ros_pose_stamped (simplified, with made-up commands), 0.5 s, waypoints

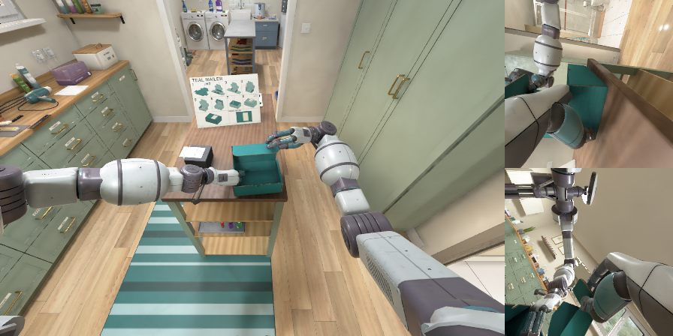R 680 -79 1065, -4 92 -39, -49 32 81, 11, tips 26 47 150, 29 78 153, 6 78 153. L 683 91 877, 75 -11 -65, 6 99 -9, 4, tips 21 -49 153, 29 -73 154, 6 -73 154. Base. Head 0 47. Camera 108 -1 1546, 68 0 -73, 0 -100 0
right_pose: {position: {x: 0.6805, y: -0.0786, z: 1.0646}, orientation: {x: -0.223, y: 0.802, z: 0.540, w: 0.123}}
right_gripper: {position: 0.0107}
right_thumb: {thumb_x: 0.0261, thumb_y: 0.0467, thumb_z: 0.1496}
right_index: {index_x: 0.0292, index_y: 0.0778, index_z: 0.1533}
right_middle: {middle_x: 0.0059, middle_y: 0.0777, middle_z: 0.1530}
left_pose: {position: {x: 0.6825, y: 0.0908, z: 0.8769}, orientation: {x: 0.011, y: 0.909, z: -0.054, w: 0.412}}
left_gripper: {position: 0.0036}
left_thumb: {thumb_x: 0.0210, thumb_y: -0.0493, thumb_z: 0.1526}
left_index: {index_x: 0.0291, index_y: -0.0735, index_z: 0.1540}
left_middle: {middle_x: 0.0061, middle_y: -0.0730, middle_z: 0.1537}
base: {forward: 0.0000, left: 0.0000, turn_left: 0.000}
head: {pan: 0.001, tilt: 0.821}

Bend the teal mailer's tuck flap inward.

right_pose: {position: {x: 0.6879, y: -0.0833, z: 1.0539}, orientation: {x: -0.200, y: 0.805, z: 0.550, w: 0.093}}
right_gripper: {position: 0.0128}
right_thumb: {thumb_x: 0.0225, thumb_y: 0.0436, thumb_z: 0.1511}
right_index: {index_x: 0.0295, index_y: 0.0759, index_z: 0.1529}
right_middle: {middle_x: 0.0059, middle_y: 0.0774, middle_z: 0.1529}
left_pose: {position: {x: 0.6828, y: 0.0887, z: 0.8643}, orientation: {x: 0.022, y: 0.900, z: -0.060, w: 0.431}}
left_gripper: {position: 0.0000}
left_thumb: {thumb_x: 0.0239, thumb_y: -0.0726, thumb_z: 0.1431}
left_index: {index_x: 0.0289, index_y: -0.0587, index_z: 0.1485}
left_middle: {middle_x: 0.0061, middle_y: -0.0679, middle_z: 0.1510}
base: {forward: 0.0000, left: -0.0001, turn_left: 0.000}
